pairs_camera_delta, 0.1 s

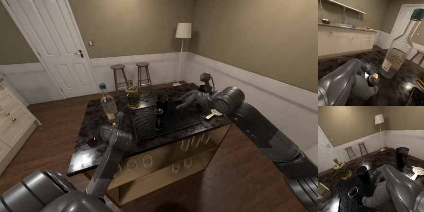R 107 -17 533, -72 36 59, 33 -57 76, 40, tips 15 9 124, 15 85 125, 6 44 74, -10 40 66, -21 39 59. L -267 127 634, -3 4 100, 100 6 3, 19, tips 15 -23 124, 15 -68 125, 7 -45 63, -10 -41 57, -22 -41 51. Camera 538, 0 -80 -60

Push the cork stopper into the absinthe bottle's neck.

R: position x=+0 y=+0 z=+0 rotation rx=+0.0 ry=-0.1 rz=-0.1 grip=-1 thumb thumb_x=+0 thumb_y=+0 thumb_z=+0 index index_x=+0 index_y=+0 index_z=+0 middle middle_x=+0 middle_y=+0 middle_z=-1 ring ring_x=+0 ring_y=+0 ring_z=+0 little little_x=+0 little_y=+0 little_z=+0 | L: position x=+6 y=-24 z=-11 rotation rx=-0.5 ry=-1.9 rz=+7.4 grip=-16 thumb thumb_x=+2 thumb_y=-27 thumb_z=-9 index index_x=+5 index_y=+28 index_z=-10 middle middle_x=+0 middle_y=+0 middle_z=+0 ring ring_x=-1 ring_y=-1 ring_z=-1 little little_x=+1 little_y=+1 little_z=+0
